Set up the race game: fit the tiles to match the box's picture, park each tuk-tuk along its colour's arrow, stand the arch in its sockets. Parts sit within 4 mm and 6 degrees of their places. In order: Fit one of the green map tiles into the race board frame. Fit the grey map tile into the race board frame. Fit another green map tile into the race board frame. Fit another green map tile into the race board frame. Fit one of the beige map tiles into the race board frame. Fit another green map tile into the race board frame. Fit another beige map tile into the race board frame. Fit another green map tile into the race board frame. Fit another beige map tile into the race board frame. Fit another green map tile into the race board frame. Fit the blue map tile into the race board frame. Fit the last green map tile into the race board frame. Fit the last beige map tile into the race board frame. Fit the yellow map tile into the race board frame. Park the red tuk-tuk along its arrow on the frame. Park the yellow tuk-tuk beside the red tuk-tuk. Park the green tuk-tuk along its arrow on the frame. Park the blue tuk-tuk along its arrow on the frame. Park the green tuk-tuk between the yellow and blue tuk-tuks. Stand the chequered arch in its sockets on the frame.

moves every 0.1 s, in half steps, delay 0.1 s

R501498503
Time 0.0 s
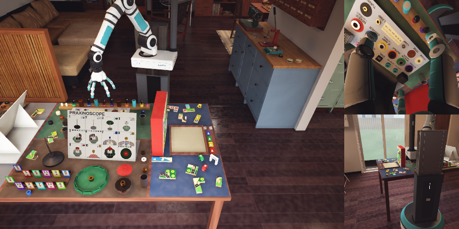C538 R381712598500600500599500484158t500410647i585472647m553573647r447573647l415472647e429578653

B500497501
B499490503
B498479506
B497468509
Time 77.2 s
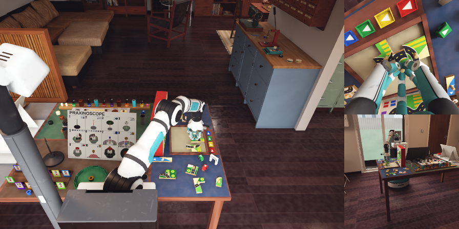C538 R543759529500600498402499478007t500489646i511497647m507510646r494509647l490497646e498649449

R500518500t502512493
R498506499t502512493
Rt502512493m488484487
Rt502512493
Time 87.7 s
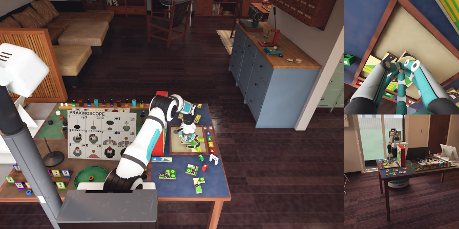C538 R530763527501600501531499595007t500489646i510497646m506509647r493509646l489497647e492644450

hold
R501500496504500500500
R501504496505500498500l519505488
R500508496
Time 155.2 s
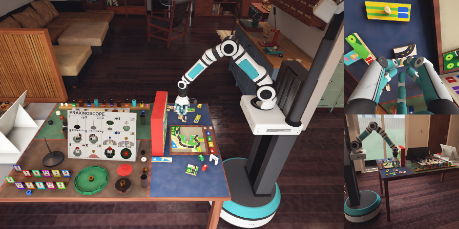C538 R525760600500600500404500472023t500481647i518494646m511516646r489516647l482494646e588621576

R503530499
R502532501t500502500i499500500m499499500r501498500l501500500
R502526501t500505500i496501500m497496500r503496500l504501500
R502518501t500505500r503496500
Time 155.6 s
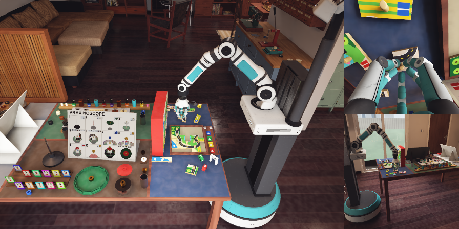C538 R525767600500600500404500472021t500482647i518494646m511515647r489515647l482494646e585624577

Rt500505500i496501500m497496500r503495500l504502500
R503502499t500505500i495501500m497496500r503495500l505502500
R503500499t500505500i495501500m497496500r503495500
Rt500501500i495502500m497495500r501499499l505501500
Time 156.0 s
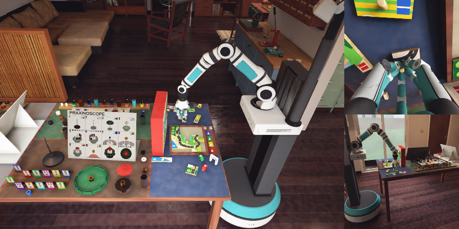C538 R525768600500600500404500472010t500488647i513496647m508511647r492510648l487496647e584626577

Rt500500499i499500500m500499499l506502500
Rt500503499i497501499m498497498r503497498l502501499
R502498501t500509496i491503494m494492494r507491494l508503494
R503486499t500513493i484506490m489486490r510485490l514505490
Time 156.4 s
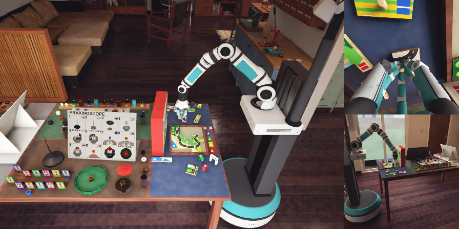C538 R525768600500600500404500472009t500488648i512496648m508510648r493510647l489496648e584626577

R503468499500502500500t500511494i485505491m490487491r509487491l513504491
R508452490500504500500i486504492
R514448480500510500500i487504492
R520456471500532500500
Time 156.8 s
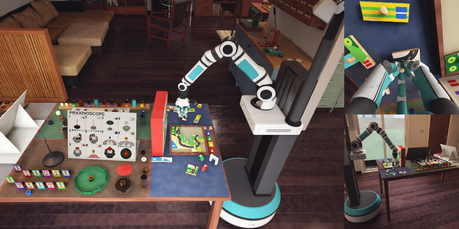C538 R526761599500600500403500474007t500489647i511496647m507510647r493509647l489497646e587622576

R524468466500554500500
R528478461500570500500t500511494i486505491m491487491r509487491l513504492
R528484459498580499500t500512493i484505490m490485490r510485490l515505491
R529488458498584499500t500514492i482506488m489484488r512484488l517506489
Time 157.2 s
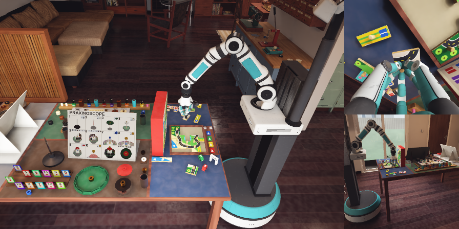C538 R531755591500600501401500515007t500489647i511496647m507509647r493509647l489497646e593615571

R529490458500584500500r512483488
R529492458500584500500
R529494458498584499500r512484488
R529496458498584499500
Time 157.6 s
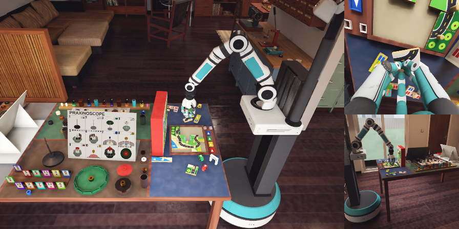C538 R536754582500600500428500570006t500489647i511496647m507509647r494509647l490497646e596611567

R529498458500584500500
R529498458500584500500
R529498458498582499500
R529498458498582499500
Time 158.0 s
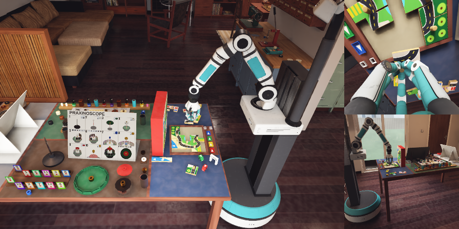C538 R542754572500600500481500598006t500489647i511496647m507509647r494509647l490497646e599608562

R529498458500584500500
R529500458500584500500
R528500459500584500500t500514491m488483487
R528502459498584499500
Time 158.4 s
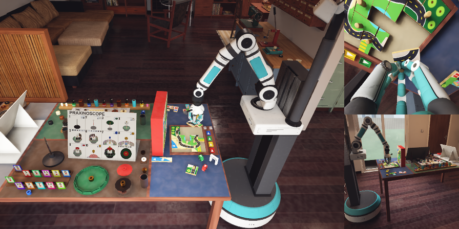C538 R548754563500600500541500591006t500489647i511496647m507509647r494509647l490497646e602606558

R530506460498582499500
R530512462499576497500
R524520464501566498500
R517530477500544500500
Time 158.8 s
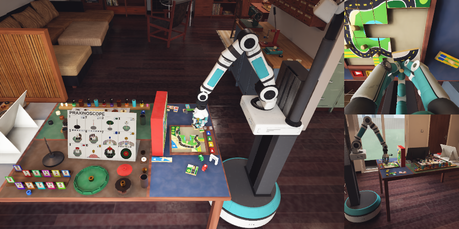C538 R553756554501600499584500554006t500489647i511496647m507509647r494509647l490497646e604605554

R509534488500520500500
R505528498500506500500
R502516501
R501506503
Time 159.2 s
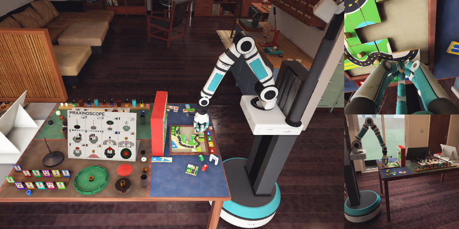C538 R555762552501600499591499541006t500489647i511496647m507509647r494509647l490497646e599608553

hold
hold
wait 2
R502502501501498498500
R502504501503496497500
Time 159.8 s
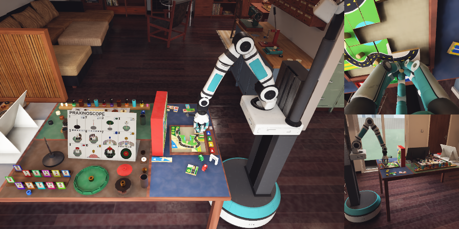C538 R555763552501600499591500542006t500489647i511496647m507509647r494509647l490497646e598608553

R500508500
R502512501
R502510501
R501506498
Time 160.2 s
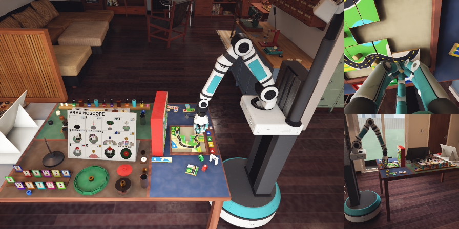C538 R555765552502600501590498543006t500489647i511496647m507509647r494509647l490497646e596610552

hold
R502502501
R502502501
R502502501
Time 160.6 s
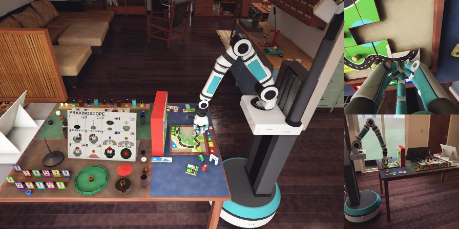C538 R554766551502600501590498543006t500489647i511496647m507509647r494509647l490497646e595611552

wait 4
R503500503
hold
hold
Rt500511494i486505491m491487491r509487491l513505492
Rt500504498i495502497m497495497r503496497l505502497
Rt500499500i501500500m500501500r500501500l499500500
hold
Rt500499500m500500499r500501500
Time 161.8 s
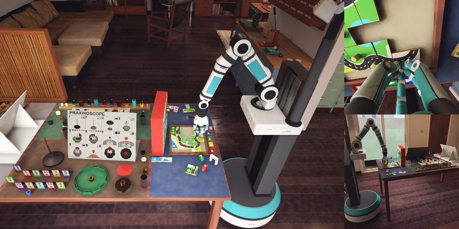C538 R554766551502600501590498543009t500488647i512496647m507510648r493510648l488496647e595611552

Ri501500500m501500500r500501500l500500499
Rt500497499i503499499m502502499r498502499l498499499
Rt500496499i504499499m502503499r498503499l496499499
Rt500496500m502503500r498503500
Rt500496500i501500500l499500500
R501496503t500497501r500500501l500500501
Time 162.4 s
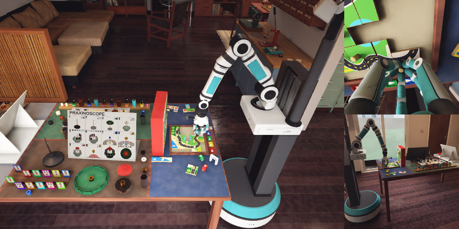C538 R555767551502600501590498543016t500484646i516495646m509513646r491513647l485495646e595611552

R502480501
R500464504t500499500m499498499r501499499l500499500
R497450525i501500500m499499499l499499499
R493446553i502499500m501501500r499502499l498499500
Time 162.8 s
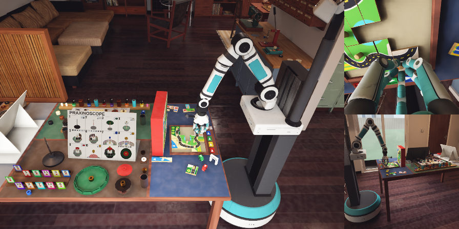C538 R555763552502600501590498543018t500481647i515495646m510513647r491513647l485495647e598609552

R483460588t500499500i503499500m502503500r497504500l497499500
R477480615
R477494628
R478498631500500500500
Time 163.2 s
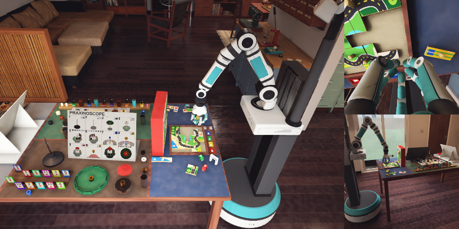C538 R551755568502600500590498543022t500481646i518494646m511515646r489515646l482494646e603606560

R476500630
R476500630501500503500
R476500630
R479498629501502503500
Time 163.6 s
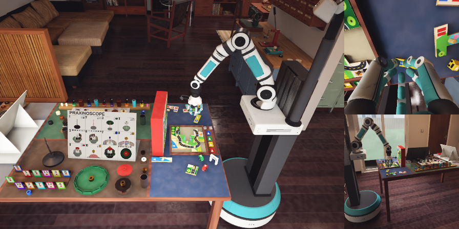C538 R546755596502600500590499543023t500480646i518494646m511515646r488516647l482494646e601610573

R477500626
R478504618
R485514590
R491520557
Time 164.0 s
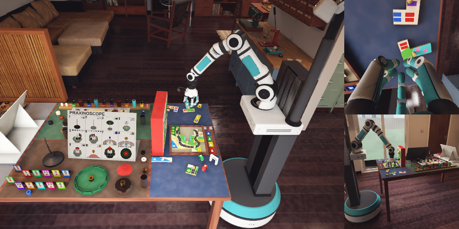C538 R542755623501600499591500542023t500480646i518494646m511515646r488516647l482494646e598616586

R496520526
R499516508
R501506498501500503500
R501500496
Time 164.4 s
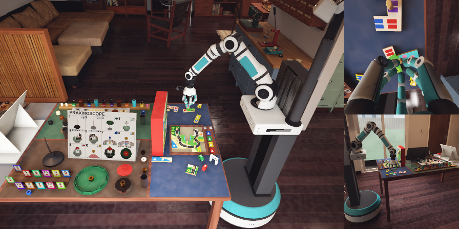C538 R540760631501600500591499542023t500480646i518494646m511515646r488516647l482494646e596621591

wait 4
R501498498
hold
hold
R503498499
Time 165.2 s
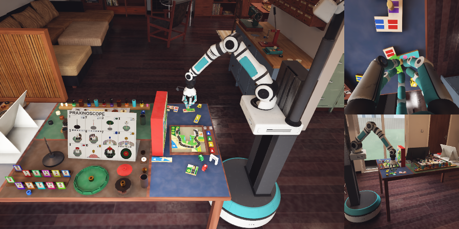C538 R540760630500600500591500542023t500480646i518494646m511515646r488516647l482494646e596621591

hold
R503500499
R501510498
R501520498
R501528498
R503532499t500501500i499500500m499499500r501499500l501501500
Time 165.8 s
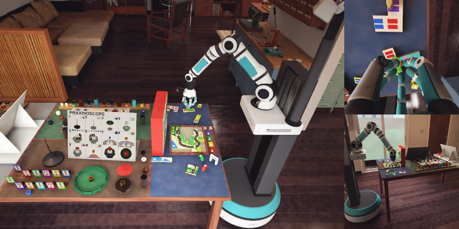C538 R540763630500600500591500542023t500480646i518494646m511515646r488516647l482494646e595623592

R503526499500500500500t500505500i496501500m497496500r503496500l504502500
R503516499
R503506499t500505500i496501500m497496500r503496500l504501500
R503502499t500505500i496502500m497496500r503496500l504501500
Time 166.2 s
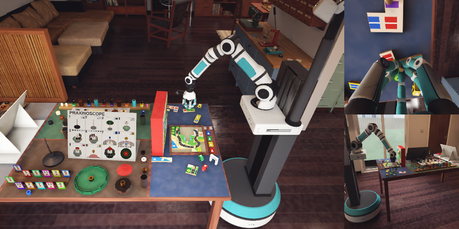C538 R540768630500600500591500542015t500485646i515495646m509512647r491513647l485495646e593626593

Rt500505500i496502500m497496500r503496500l504501500
Rt500503500i496502500m497496500r503495500l504501500
Rt500499499i495501500m500500499r501499499l505501500
Rt500501499i499500499m498498498r502498498l502501499
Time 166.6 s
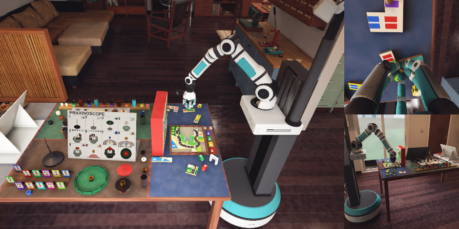C538 R540768630500600500591500542009t500488647i512496647m507510648r493510648l488496647e593626593

R501498498t500507496i492502495m494492494r506492494l507503495
R501484498t500512494i486505491m490486491r510487491l513505491
R501466496500498500500t500515492i482506488m488483488r512483488l518506488
R501448481500494500500
R500440461500484500500
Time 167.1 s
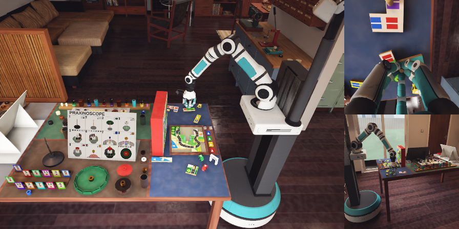C538 R540765630500600500590500543007t500489646i511496646m507509647r494509647l489497646e594624592

R496448437500458500500l516505489
R495462419500430500500
R495478408500408500500
R495486406498398499500
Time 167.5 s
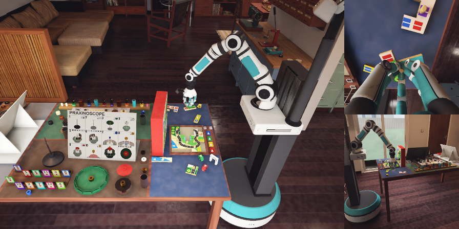C538 R539755618500600500574500567006t500489647i511496646m507509647r494509647l490496646e597616584

R495494406498396499500
R493496405499396502500
R493498405499396502500
R495498406498394499500
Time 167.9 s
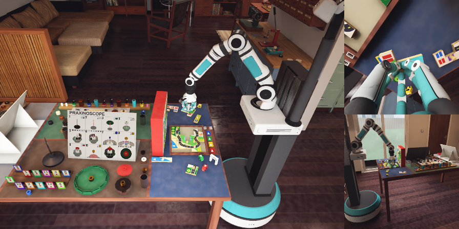C538 R537754598500600500508500600006t500489647i511496646m507509647r494509647l490496646e598612574

R495498408498394499500
R493498407500396500500
R495498406500396500500
R495498406498394499500
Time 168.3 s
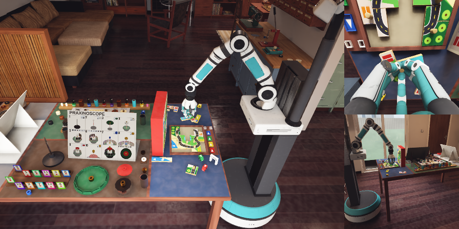C538 R535754578500600500436500577006t500489647i511496646m507509647r494509647l490496646e597610564

R495500408497394501500
R495502408497398501500
R496510411500406500500
R496522421500418500500
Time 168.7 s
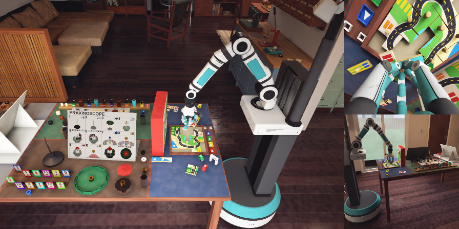C538 R534754557500600500401500510006t500489647i511496646m507509647r494509647l490496646e596610555

R496534449500446500500
R498538478497474501500
R502530494i482507488r511485488
R502516501
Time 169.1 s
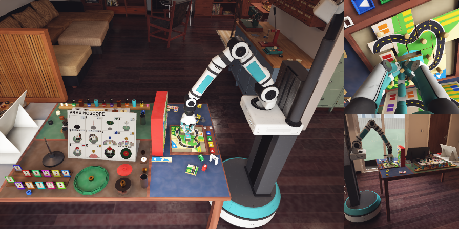C538 R533760545500600500405500469006t500489647i511496646m507509647r494509647l490496646e591614549

R502506501
hold
hold
hold
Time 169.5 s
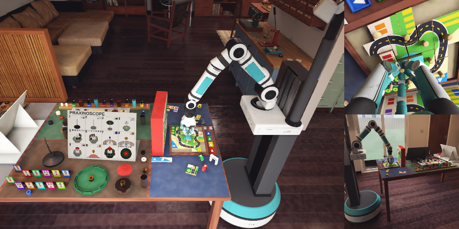C538 R533763545500600500405500468006t500489647i511497646m507509647r494509647l490496646e589616549

hold
R503498503
R502498505
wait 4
R500502500499502502500
